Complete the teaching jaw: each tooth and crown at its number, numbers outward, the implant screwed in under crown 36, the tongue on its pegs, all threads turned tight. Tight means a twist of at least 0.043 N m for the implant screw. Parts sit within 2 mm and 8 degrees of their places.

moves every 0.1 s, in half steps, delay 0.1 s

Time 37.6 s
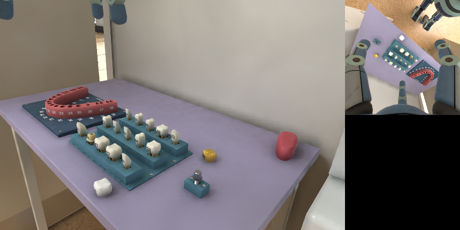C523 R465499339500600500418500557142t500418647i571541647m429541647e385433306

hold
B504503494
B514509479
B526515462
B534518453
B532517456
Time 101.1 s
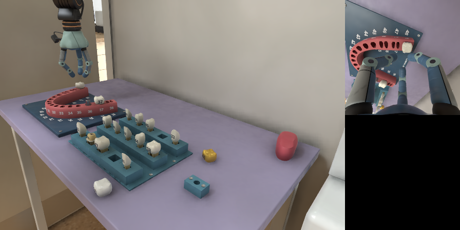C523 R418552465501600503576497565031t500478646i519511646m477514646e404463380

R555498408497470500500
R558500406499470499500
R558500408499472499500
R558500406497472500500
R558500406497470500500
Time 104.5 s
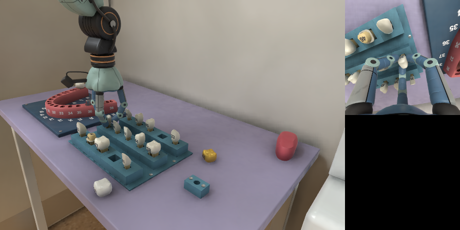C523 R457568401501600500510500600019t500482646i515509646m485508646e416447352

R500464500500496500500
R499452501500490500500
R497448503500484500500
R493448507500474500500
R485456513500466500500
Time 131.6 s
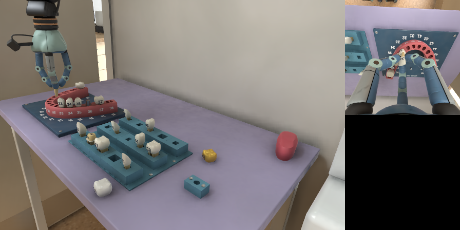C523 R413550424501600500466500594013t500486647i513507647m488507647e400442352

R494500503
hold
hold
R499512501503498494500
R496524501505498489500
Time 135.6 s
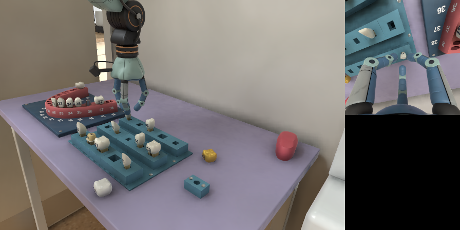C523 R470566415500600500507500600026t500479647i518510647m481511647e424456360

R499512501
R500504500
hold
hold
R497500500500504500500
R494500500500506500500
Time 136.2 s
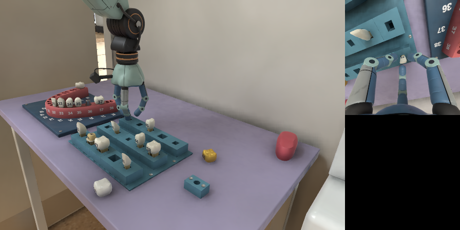C523 R469568415501600501507499600026t500479647i518510647m481511647e424456360

hold
R499500499500502500500
hold
hold
Rt500505500i497498500m503498500
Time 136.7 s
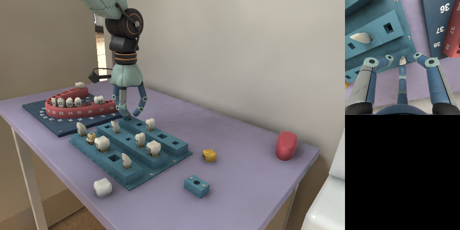C523 R469569415501600501510499599026t500479647i518510647m481511647e424456360

hold
Rt500505500i497498500
Rt500504500i496498500m504498500
Rm504498500
hold
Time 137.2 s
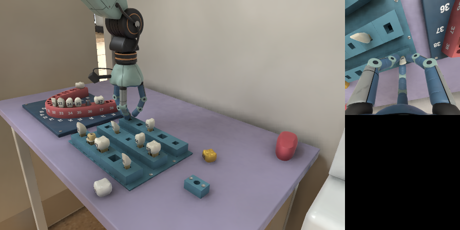C523 R469569415501600501510499599015t500486647i514508647m486508647e424456360

Ri498499499
Rt500502499i497498499m504498499
Rt500502498i495497498m505497498
Rt500503497i494496497m506497497
Ri494496497
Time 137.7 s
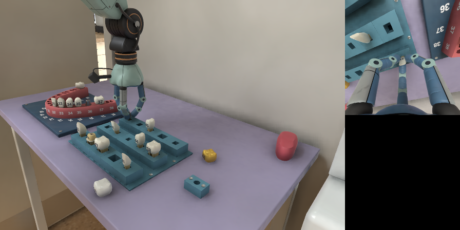C523 R469569415501600501510499599013t500486646i512507647m487507647e424456360

Rt500504498
R500496500i494497497m506497497
R500484500
R500470500
R499452499500498500500
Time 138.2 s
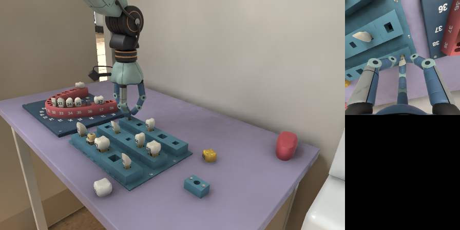C523 R469565415501600501510499599012t500486646i512506647m488507647e423454359

R494440500
R479434505499496501500
R455438509499494501500
R430460515500494500500
R411480517500494500500
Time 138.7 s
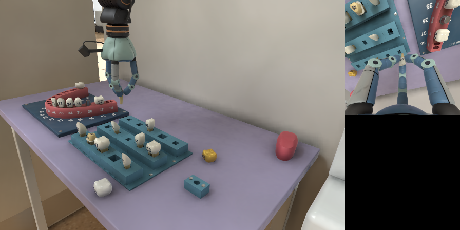C523 R459550417501600501506499600012t500486646i512506647m488507647e415448354

R401494519499494501500
R397500520499494501500
R396502522
R396500522500496500500
R397502520501494501500
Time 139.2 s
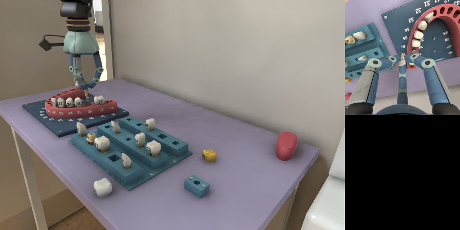C523 R431549422502600500501500600012t500486646i512506647m488507647e405443352

R403502520500494503500
R414500517500494503500
R427500516501494501500
R442500511501494501500
R459500508499494501500
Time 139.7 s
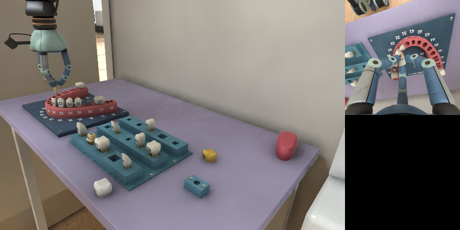C523 R410550427501600501495499600012t500486646i512506647m488507647e399442353

R479500505
hold
R500500500
hold
R500502500
R499512501503504500500
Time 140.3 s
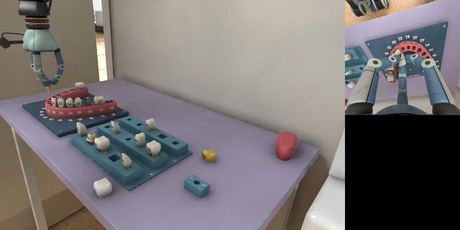C523 R407550427501600500494500600012t500486646i512506647m488507647e399443354

R499524501503508497500
R497532500503510497500
R499536501503508497500
R500538500501506499500
R500536500
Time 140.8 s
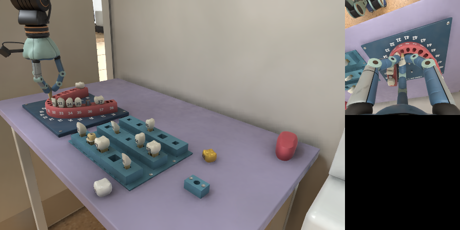C523 R406557427503600502501498600012t500486646i512506647m488507647e399445357

R500532500
R500530500
R500524500
R497516500
R499508501
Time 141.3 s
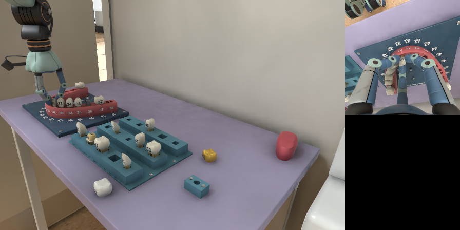C523 R406565427503600502501498600012t500486646i512506647m488507647e400447361

hold
Rt500501501i500501500m501500499
Rt500502501i500502500m502500499
Rm502500499
R497502503t500501500i499500500m501500500
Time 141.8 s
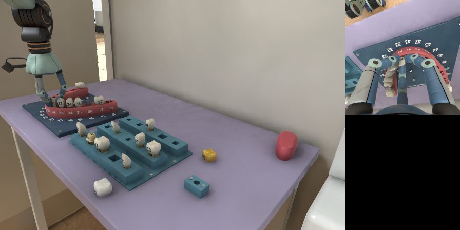C523 R406566427503600502501498600013t500486647i512507647m487507647e400447361

R496500504t500499499i500499500m499500500
R496492504t500496499i503500500m498501500
R497478503t500495499i505502500m496502500
R499462499t500495499i505503500m495503499
R503452494t500497500m497502500
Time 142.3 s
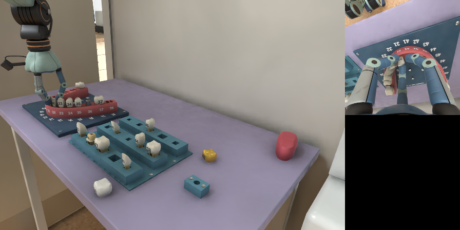C523 R406562428503600502501498600020t500481647i515508647m484508647e399445359

R519454480
R539462462
R554478447499502501500
R564490437
R569498428
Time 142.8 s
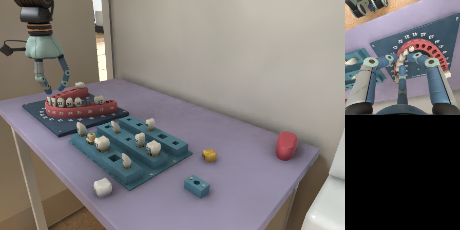C523 R415553418502600502502498600025t500479647i518510647m482510647e401440347

R574500424499502499500
R576500424
R576500424497502500500
R575500422
R575500422
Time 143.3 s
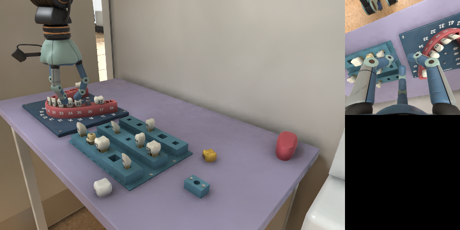C523 R435553398501600502504498600025t500479647i518510647m482510647e402437336

R578500422499502499500
R576500424
R576500424497502500500
R576500424
R576500424
